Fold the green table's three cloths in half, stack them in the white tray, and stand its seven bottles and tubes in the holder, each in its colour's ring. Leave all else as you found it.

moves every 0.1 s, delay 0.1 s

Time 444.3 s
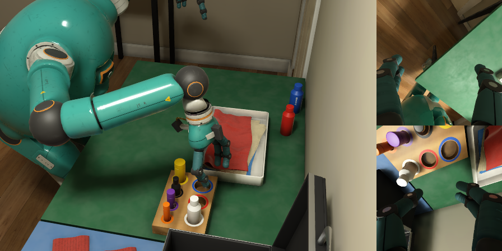C538 R513679439523597489551498586059t500461645i512538646m488537647e428638432 L500660627509600498555494417126t500575645i512426646m488426646e463625691

R524497530500494499500e527503510
R525498531499494499500
R525499532499494500500
R525497532499494499500
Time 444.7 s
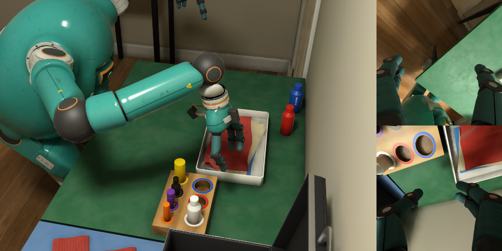C538 R524678452525596490544498590059t500461645i512538646m488537647e440639436 L500660627509600498555494417126t500575645i512426646m488426646e463625691

R526499533499494499500
R526500533500494499500
R526500533500494499500
R526500533499494499500
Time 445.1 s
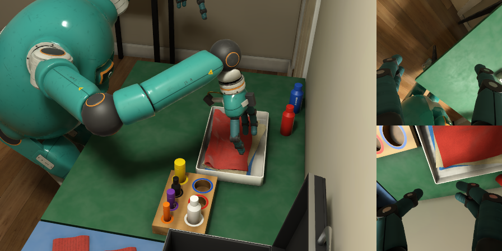C538 R535677467526596492535498593059t500461645i512538646m488537647e452641444 L500660627509600498555494417126t500575645i512426646m488426646e463625691

R526501533499494498500
R526502533499494498500e523498523
R525502532500494499500
R525502532500494499500
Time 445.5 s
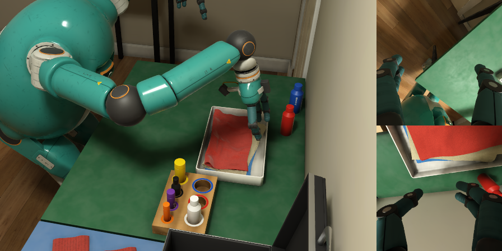C538 R546678481529596493527499596059t500461645i512538646m488537647e464641454 L500660627509600498555494417126t500575645i512426646m488426646e463625691

R525503531499494499500
R524503530499495499500
R522504529500495499500
R522504527500495498500
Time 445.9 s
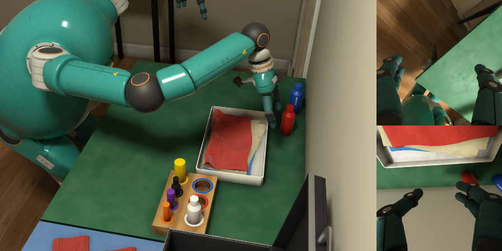C538 R556679495529595495519499598059t500461645i512538646m488537647e473641466 L500660627509600498555494417126t500575645i512426646m488426646e463625691

R521504525499495498500
R519505525499496499500
R518504524500496499500
R517504521500496499500
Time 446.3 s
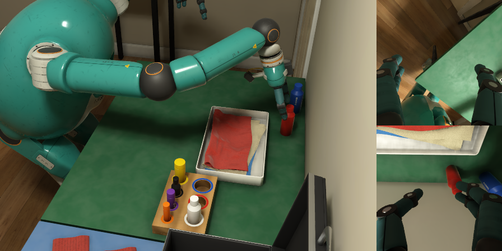C538 R565681506531595497512500599059t500461645i512538646m488537647e479642479 L500660627509600498555494417126t500575645i512426646m488426646e463625691

R515504518500496499500
R509502511
hold
hold
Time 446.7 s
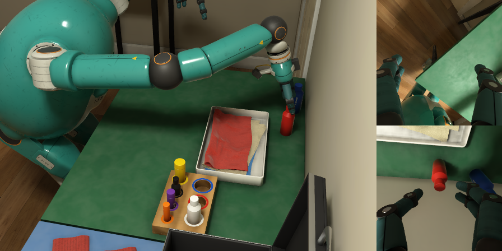C538 R571683514532595498507500600059t500461645i512538646m488537647e483642490 L500660627509600498555494417126t500575645i512426646m488426646e463625691

hold
R500505500
R500509500
R499511499
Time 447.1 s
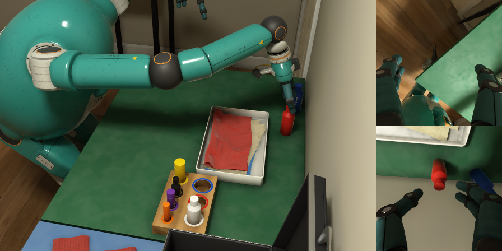C538 R571683514532595498507500600059t500461645i512538646m488537647e483642490 L500660627509600498555494417126t500575645i512426646m488426646e463625691

R499512499
R499514499499500499500
R500514499e498504494
R500514500
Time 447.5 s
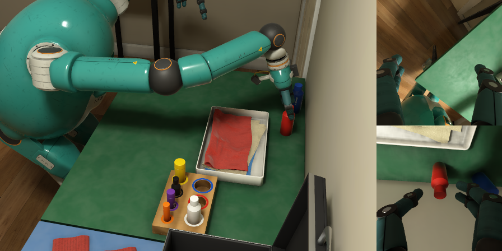C538 R570688513533594498507500600059t500461645i512538646m488537647e483645487 L500660627509600498555494417126t500575645i512426646m488426646e463625691

R500513500
R500513500
R500509500
R500506500
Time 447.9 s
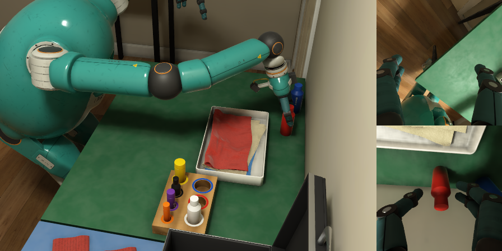C538 R570694513533594497507500600059t500461645i512538646m488537647e482647486 L500660627509600498555494417126t500575645i512426646m488426646e463625691

R500502500
hold
hold
Rt500505500i500495500m500495500
hold
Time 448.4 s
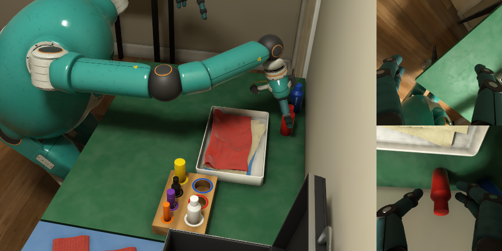C538 R570695513533594497507500600059t500461645i512538646m488537647e482648486 L500660627509600498555494417126t500575645i512426646m488426646e463625691

Rt500505500m500495500
Rt500505500i500495500m500495500
Rt500505500i500495500m500495500
Rt500505500m500495500
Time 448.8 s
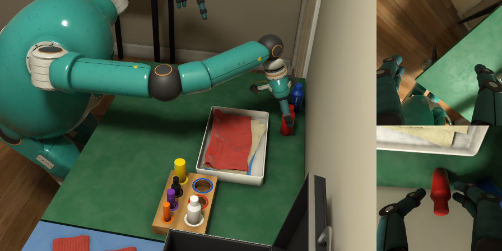C538 R570695513533594498507500600048t500467646i512532646m488532647e482648486 L500660627509600498555494417126t500575645i512426646m488426646e463625691

Rt500505500i500495500m500495500
Rt500505500i500495500m500494500
Rt500505500m500494500
Rt500505500i500495500m500494500
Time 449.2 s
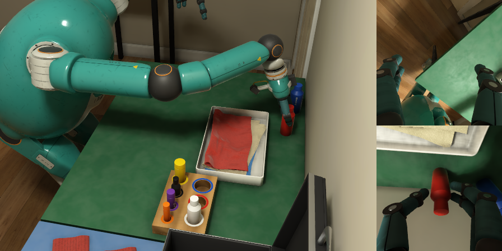C538 R570695513533594498507500600036t500473646i512527646m488526647e482648486 L500660627509600498555494417126t500575645i512426646m488426646e463625691

Rt500505500i500495500m500494500
Rt500501500m500499500
Rt500502499i500499500m500498499
Rt500505498i500498499m500496498
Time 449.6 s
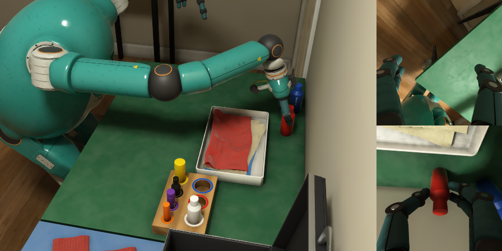C538 R570695513533594498507500600031t500475646i512523647m488523647e482648486 L500660627509600498555494417126t500575645i512426646m488426646e463625691

Rt500509497i500496499m500493498
Rt500510497i500494498m500492498
hold
hold
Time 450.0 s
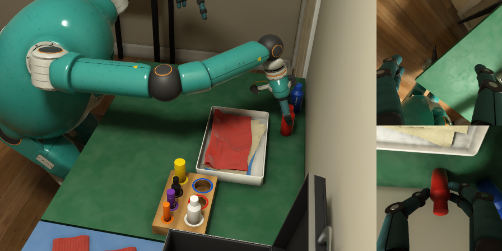C538 R570695513533594498507500600029t500477645i512523646m488522647e482648486 L500660627509600498555494417126t500575645i512426646m488426646e463625691

R500491500500501500500
R499483500
R499478499500501500500
R498479497500501500500
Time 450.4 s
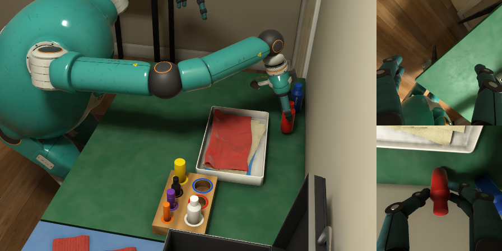C538 R570691513533594497508500600029t500477645i512523646m488522647e482646486 L500660627509600498555494417126t500575645i512426646m488426646e463625691

R496481495500503500500
R494483492500505500500
R489483487500506500500
R485484483500507500500
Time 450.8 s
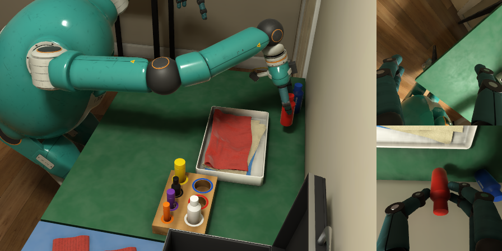C538 R568683510533594495513500599029t500477645i512523646m488522647e482642485 L500660627509600498555494417126t500575645i512426646m488426646e463625691

R482488478500507501500
R480490476500507501500
R479493476500507500500
R480496477500507500500e485497473
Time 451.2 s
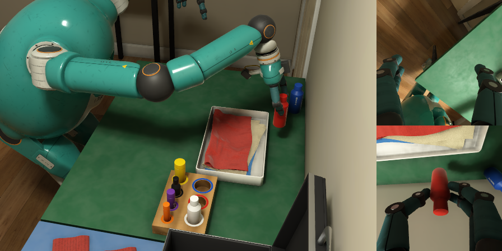C538 R560678501532594492523500597029t500477645i512523646m488522647e477641475 L500660627509600498555494417126t500575645i512426646m488426646e463625691

R480498477500508501500
R480498477500508501500
R479499477500508501500
R478499476500508500500
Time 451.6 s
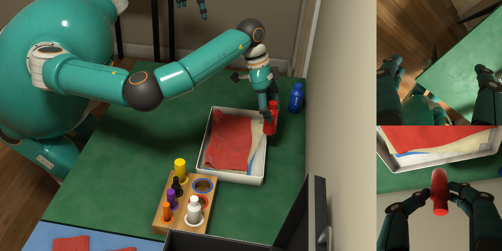C538 R552677491531594488534500594029t500477645i512523646m488522647e471640464 L500660627509600498555493417126t500575645i512426646m488426646e463625691

R477499475500508500500
R478499475501509501500
R477499475501509501500
R477500475500508500500
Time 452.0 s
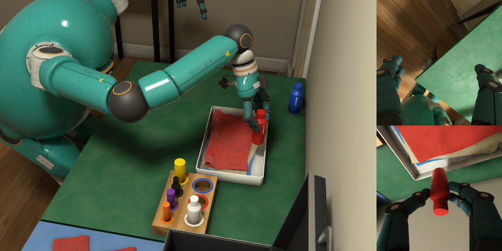C538 R542676480529595485546500589029t500477645i512523646m488522647e464640454 L500660627509600498555493417126t500575645i512426646m488426646e463625691

R477500475500508500500
R477500475500508501500e478495483
R477499476500508501500
R477499476500509500500
